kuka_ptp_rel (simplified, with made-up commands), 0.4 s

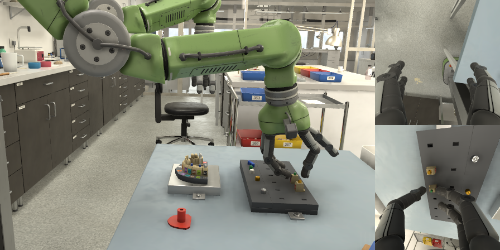R joints -9 7 23 66 156 100 -14, 576 -88 45, 21 16 -96, -97 16 -19, 19, tips 18 -30 148, 18 4 144, -18 8 146, -18 -99 132. L joints 20 -21 72 57 53 -139 123, 453 332 157, 0 0 -100, 0 -100 0, 126, tips 18 74 147, 18 -74 147, -18 -74 147, -18 74 147. Torso joints 845. Base. Camera 307 -755 298, 9 97 -24, 100 -9 2

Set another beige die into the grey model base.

R: PTP_REL {A1 0.02, A2 0.37, A3 -0.71, A4 -0.65, A5 0.59, A6 -1.28, A7 0.42}
R: GRIP(18.3)
L: PTP_REL {A1 -0.04, A2 0.13, A3 -0.06, A4 -0.11, A5 -0.03, A6 0.02, A7 0.02}
